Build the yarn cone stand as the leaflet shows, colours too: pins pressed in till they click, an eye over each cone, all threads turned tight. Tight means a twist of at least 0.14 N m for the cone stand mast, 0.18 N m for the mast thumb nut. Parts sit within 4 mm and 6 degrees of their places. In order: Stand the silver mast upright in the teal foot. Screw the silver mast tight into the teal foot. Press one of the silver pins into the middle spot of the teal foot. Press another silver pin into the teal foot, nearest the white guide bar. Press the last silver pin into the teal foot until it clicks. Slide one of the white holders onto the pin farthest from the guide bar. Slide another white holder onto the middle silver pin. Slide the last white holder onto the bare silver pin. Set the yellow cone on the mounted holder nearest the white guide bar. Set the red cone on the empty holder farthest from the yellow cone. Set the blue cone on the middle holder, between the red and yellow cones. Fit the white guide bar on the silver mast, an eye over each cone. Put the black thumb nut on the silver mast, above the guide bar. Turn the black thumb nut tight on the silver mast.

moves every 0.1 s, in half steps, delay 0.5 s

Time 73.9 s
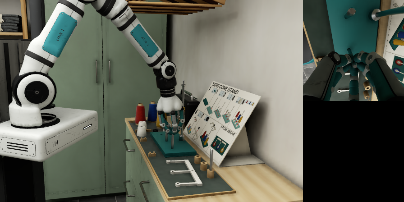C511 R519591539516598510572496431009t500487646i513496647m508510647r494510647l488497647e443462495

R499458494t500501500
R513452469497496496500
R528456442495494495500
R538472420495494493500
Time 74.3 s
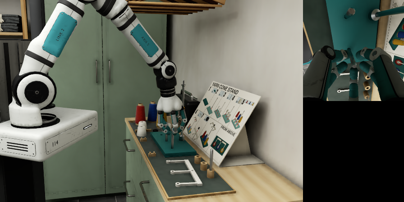C511 R519591539516598510572495431028t500477646i521493646m513517646r488518647l479494646e442462495

R546490406495492493500
R547500402495492493500
R547504402492492491500
R547504402492492491500
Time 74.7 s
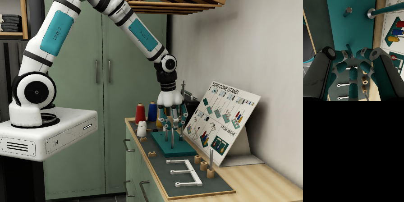C511 R521583536517598509573494432028t500478647i521493647m513518646r487517646l479493647e439459492

R547504404492492491500
R545504404492492491500
R542504409495494493500
R534502429495496495500
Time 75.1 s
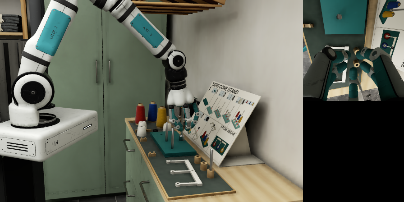C511 R531580517521598507576488436028t500478647i521493647m513518646r487518646l479493647e440458486

R523500451495496495500
R509500474
hold
R498498498
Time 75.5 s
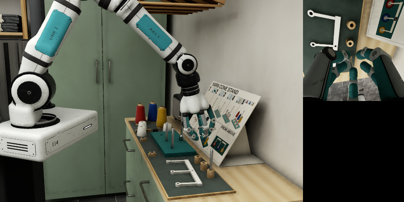C511 R542582495526596504579480442028t500478647i521493647m513518646r487518646l479493647e444460481

hold
R498500500
R498510500
R498522498
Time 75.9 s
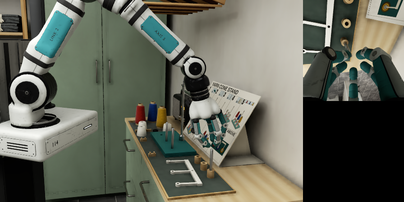C511 R548582484529596502580477445028t500478647i521493647m513518646r487518646l479493647e448461478

R498532498
R498536498t500502500i498501500m499500500r501499500l502501500
R498530500t500505500i495502500m497497500r503496500l505502500
R498520498t500505500i495502500
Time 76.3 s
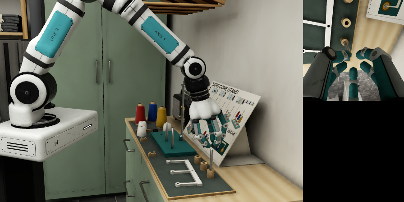C511 R548583484529596502580476445028t500478647i521493647m513518646r487518646l479493647e448462478

R496508499t500505500i494502500m498496501r503496500l505502500
Rt500505500i494502500m498496500r503496500l506502500
Rt500505500i494502500m497496500r503496500l506501500
Rt500505500i494502500m496495500r503496500l506502500
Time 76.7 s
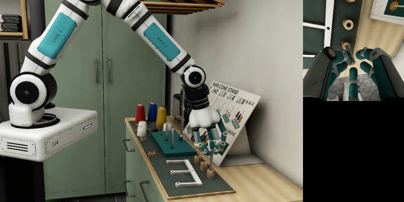C511 R548590484529596502580476445027t500479647i520494647m513518646r487517646l480494647e451464478

Rt500505500i494502499r503496500l506502499
Rt500506500i492502501m497495500r503496500l507502499
Rt500501499i498500498m496495499r501499499l502500498
Rt500510493i483505488m491487490r509487490l516505490
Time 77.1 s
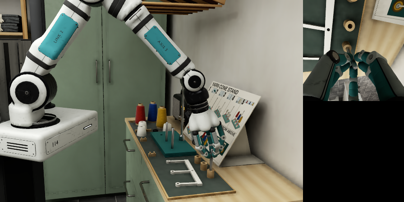C511 R548592484529596502580476445016t500485647i514496647m510514647r491513647l486496647e453465478

Rt500520486i470509474m483476478r517476478l528509478
Rt500527480i463512465m479470468r522470469l537512467
R500494498m479471470
R500478498t500525481l535511468
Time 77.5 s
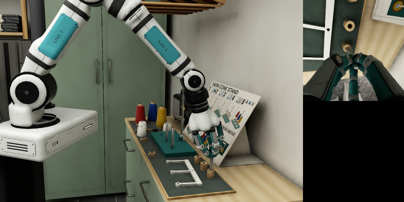C511 R548592484529596502580476445009t500490648i511497650m508511648r493510648l489497648e453465478

R496460503
R483446517500494500500
R466444537498488500500
R447462557498484502500
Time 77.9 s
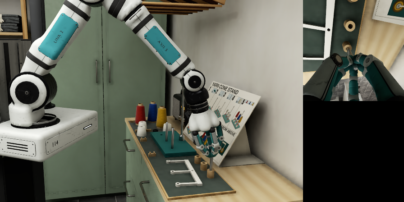C511 R548592484529596502580477445004t500491646i509498647m507509647r494509646l491497647e453465478

R436484573499482504500
R433496577499482504500t500524482m478473469r520470470l535509469
R431498578498480502500
R431500578500480502500
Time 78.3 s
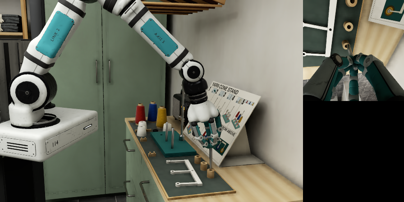C511 R546584486529596502582476448004t500492646i509498647m507508646r494509646l491498646e448462478

R431500580501480504500i465513466m477474470
R431500580501480504500
R434500581501482504500
R440500584500482502500
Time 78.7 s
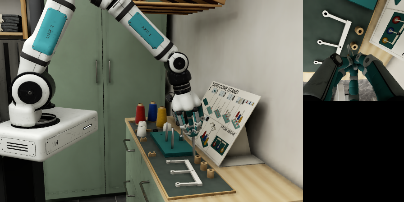C511 R532580502526596504589477459004t500492646i509497647m507508646r494509646l491498646e438457482

R445502587500480502500
R452502590501480504500
R463502594501480504500
R480500599500480502500
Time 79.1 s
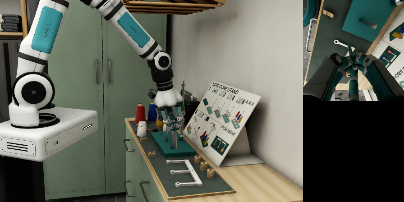C511 R517581520524597507594479473004t500492646i509497647m507508646r494509646l491498646e430455485

R496500600500480502500i465514467r519470470l535508469
R514502599502480502500
R528504597502480502500
R528508595502482502500
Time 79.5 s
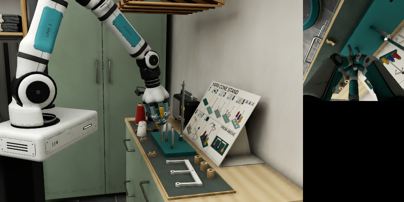C511 R506581540521597510597480487004t500492646i509497647m507508646r494509646l491498646e428455489

R518510588502482502500
R505512570502486500500
R494512546502490500500
R494506521
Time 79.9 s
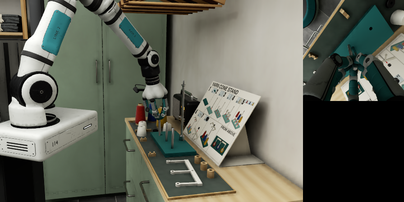C511 R506582563518598513598481502004t500492646i509497647m507508646r494508646l491497646e433459499

hold
Rm477474471
hold
hold
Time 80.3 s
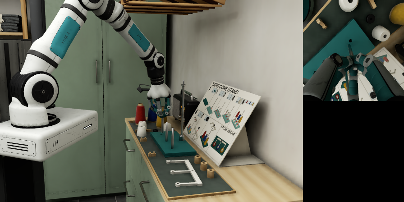C511 R509585581516598515597482514004t500492646i509497647m507508646r494508646l491497646e440466510

R498502500498500502500
R498506500495500505500
R498508500
R500506498
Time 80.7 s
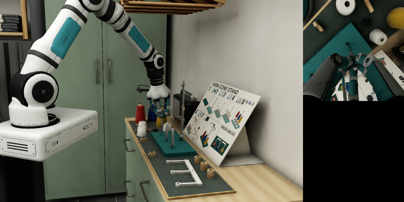C511 R509586582515598516597482515004t500492646i509497647m507508646r494508646l491497646e441467511

R498506498
R498506498i465514466m476475471
R498508498
R500510498
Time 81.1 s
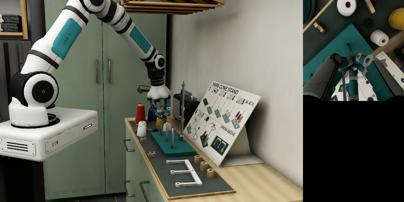C511 R509587583513598513598485515004t500492646i509497647m507508646r494508646l491497646e442468512

R500512498
R498518498
R498520498
R498524498
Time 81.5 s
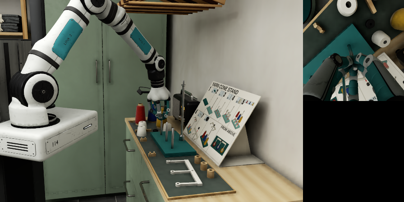C511 R509589583513598513598485515004t500492646i509497647m506508646r494508646l491497646e443469513

hold
Ri465511468m479472470r521471470l535511469
hold
hold
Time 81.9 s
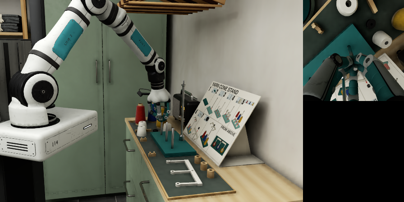C511 R509591583513598514598484515004t500492646i509498647m506509646r494508646l491497646e443469514

R498508498
R498502498t500519487i472509477m483478479r516477479l528508478
R500500498t500507496i489504494m494492494r506491494l511503494
R500500498t500499500i500501500m499500500r500500501l499500500
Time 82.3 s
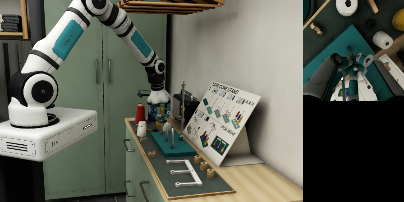C511 R509592583514598514598484515004t500492645i509497647m507508646r494509646l491498646e444470515

R498498498i500500499m500501500r499500500
R498498498i500500499r500500499
R498498498t500500499i500500499m500500499r500500499l500500499
R500496498t500498499i502500499m501502499r499502499l498499499
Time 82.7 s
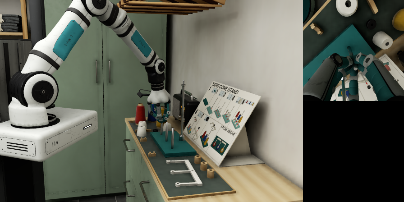C511 R509591583513598513598485515004t500492646i509497647m507508646r494509646l491498646e444470515

Rt500493499i507498499m503505499r496505499l493497499
Rt500487500i512496499m506509499r493509499l489495499
Rt500490501i509497500m504507500r495506500l492496500
Rt500495501m502504501r497503501l495498501
R498494498i501500501
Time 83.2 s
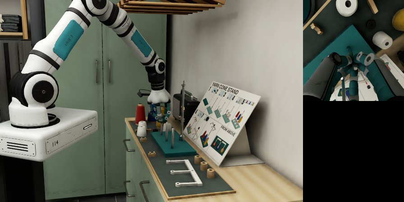C511 R509591583513598513598485515009t500489646i511496647m509510647r493511647l489497647e444470514

R498480498
R496464501500498500500t500498500i502499500m501502500r498502500l498499500
R490452510500492498500t500494500i506498500m503505500r496505500l495498500
R482450522499486494500t500491500i509497500m505507500r495508500l491497500
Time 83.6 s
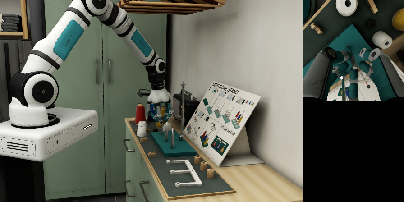C511 R509591583513598513598485515027t500478646i520494646m513517645r488517646l480494646e444470514

R470466536501482492500t500489500i511496500m507509500r494509500l489497500
R462486548501480492500t500489500i511496500m507509500r494509500l489497500
R459498552499478492500r495506500
R459502554499476492500i504499500
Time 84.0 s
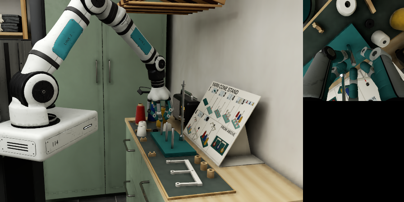C511 R509587583513598513598485516029t500478646i521493647m513518647r487518646l478493647e442468513

R459508552501478492500
R461514552501478492500
R460522550500478490500
R464530545500478490500
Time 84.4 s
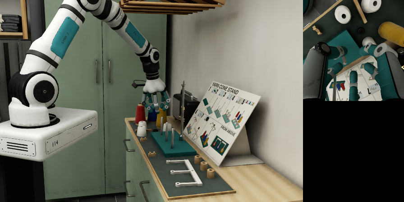C511 R503580591516597515594480528051t500466646i532490647m519527646r481527646l468490646e438466513

R467538541498478490500
R472544536499478492500
R479542528501482492500
R485534517501486494500
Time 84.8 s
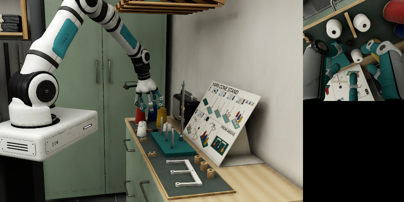C511 R495582603520597517586475544060t500462646i536488647m522531646r478530646l464489647e435468519

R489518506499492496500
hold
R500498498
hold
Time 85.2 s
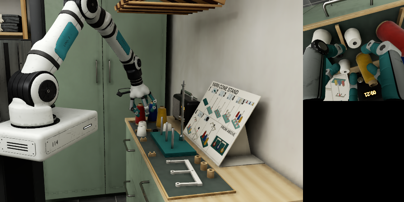C511 R488591613523595520575469558060t500462646i536488647m522531646r478530646l464489647e433472526

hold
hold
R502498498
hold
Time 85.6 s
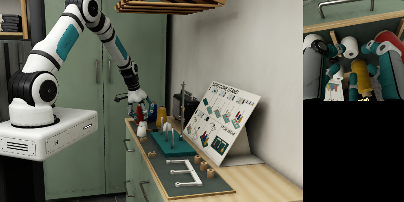C511 R486595615525594521570467563060t500462646i536488647m522531646r478530646l464489647e433475529

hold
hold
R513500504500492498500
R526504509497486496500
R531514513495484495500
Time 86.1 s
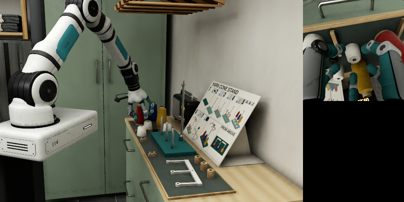C511 R486595615525594521570467563060t500462646i536488647m522531646r478530646l464489647e433475529

R527522513495486495500
R516534507497492496500
R504540499t500501500i498501500m499499500r501499500l502500500
R499534496t500505500i495502500m497496500r503496500l505501500
R500524498t500508500i492503500m495493500r505493500l508502500
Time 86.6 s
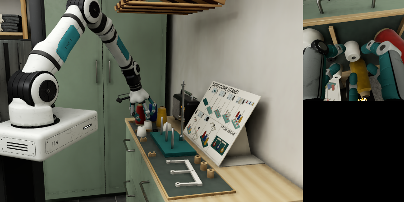C511 R489596617525594521567467567060t500462646i536488647m522531646r478530646l464489647e435476530

R500512498t500510500i490503500m494491500r506491500l510503500
Rt500511500i495501500m494491500r506492500l510503500
Rt500505500i495501500m497496500r503496500l505502500
Rt500500499i498500499m499499499r501499499l501501499
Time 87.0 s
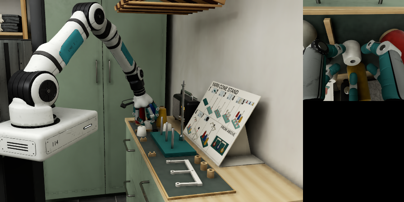C511 R493603619526594521561467572060t500462646i536489647m522531646r478530646l464489647e438482534

Rt500509495i485505493m491488493r509487493l513504494
Rt500518490i474508485m484478485r516478485l524508486
Rt500523488i469510480m481474481r519474480l530510481
Rt500523487i469511479m481474479r520473479l530511479
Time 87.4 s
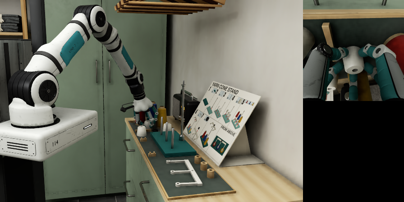C511 R493607618526594521561467572041t500472647i527491647m517523647r483523647l474491647e438483535

R500496498
R500482500m482474480r519474480l530511480
R499464496500498500500
R497446474500496500500t500523487i469512479
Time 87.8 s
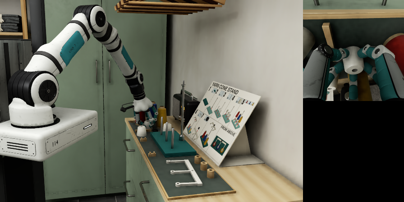C511 R493607618526594521561467572037t500473646i525492646m515521646r484521646l476492646e438483535

R497434452500496502500
R496434434498494502500
R496440425496494503500
R504442422496494503500
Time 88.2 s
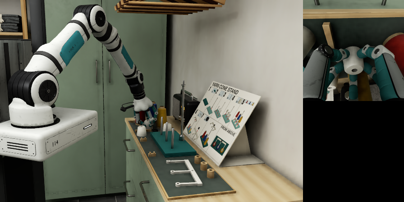C511 R493606618526594521561467572035t500474645i524491646m515520645r485521645l476491645e438483535

R512442423496494503500
R533442435496494503500
R551446448496494503500
R563464454498494502500
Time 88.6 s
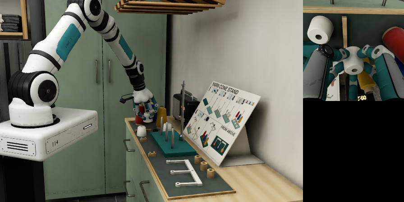C511 R492593609525594521559468574035t500474645i524492646m515520645r485521645l477491645e435472525

R563488456498496502500
R546506461498496500500
R525514469498498500500
R509510482
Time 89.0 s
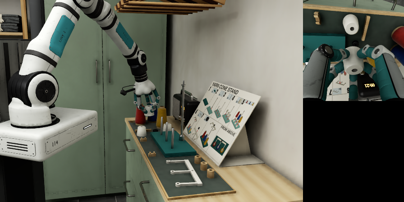C511 R496580593522595521556470578035t500474645i524492646m515520645r485521645l477491645e432463512

R501504494
hold
hold
hold
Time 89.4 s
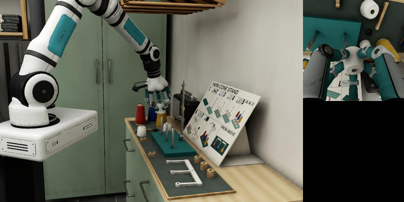C511 R508577584520596520553472580035t500474645i524492646m515520645r485521645l477491645e436463508

Ri470512480m483473480r519473480l529512480
hold
hold
hold
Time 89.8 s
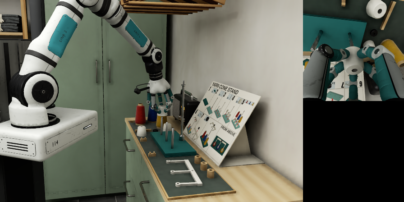C511 R510579582520596520553473580035t500474645i524492646m515520645r485521645l477491645e437463508

R496508503496498501500
R497518505494498503500
R498524502496500503500
R500528498
R499544496
R497558496
R497566496
